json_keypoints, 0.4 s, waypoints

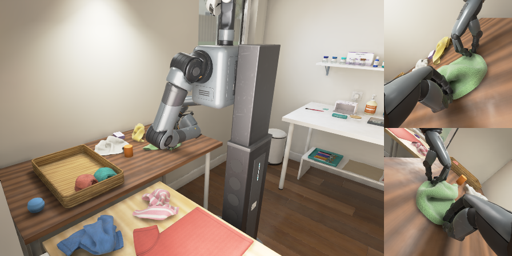R 500 -106 757, 0 8 -100, -1 100 8, 2, tips 18 42 121, 25 59 124, 6 61 123, -14 58 121. L 378 9 760, 8 1 -100, -98 -20 -8, 0, tips 18 -43 120, 24 -57 123, 6 -60 123, -13 -57 121. Base. Camera -560 910 1378, 61 -70 -36, -75 -66 2
{"right": {"points": [500.7, -116.1, 876.4, 500.3, -116.9, 755.9, 500.1, -95.0, 757.8], "thumb": [17.8, 41.5, 120.7], "index": [24.6, 59.0, 123.6], "middle": [5.6, 61.0, 123.4], "ring": [-13.6, 58.3, 121.0]}, "left": {"points": [368.4, 8.1, 879.4, 368.4, 7.1, 759.0, 388.0, 11.2, 760.7], "thumb": [17.9, -43.3, 120.1], "index": [24.4, -56.8, 123.0], "middle": [5.6, -60.3, 123.4], "ring": [-13.5, -57.0, 121.0]}, "base": [0.0, 0.0, 0.000]}

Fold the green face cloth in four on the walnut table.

{"right": {"points": [501.4, -122.0, 874.4, 500.8, -118.8, 754.1, 500.6, -98.9, 756.3], "thumb": [18.8, 50.1, 117.5], "index": [23.6, 51.7, 121.4], "middle": [5.6, 57.7, 122.3], "ring": [-13.5, 56.3, 121.0]}, "left": {"points": [364.8, 7.5, 877.3, 366.8, 7.2, 756.9, 386.3, 11.3, 758.8], "thumb": [18.9, -50.8, 118.0], "index": [23.9, -50.3, 121.0], "middle": [5.6, -56.3, 122.7], "ring": [-13.5, -55.6, 121.0]}}
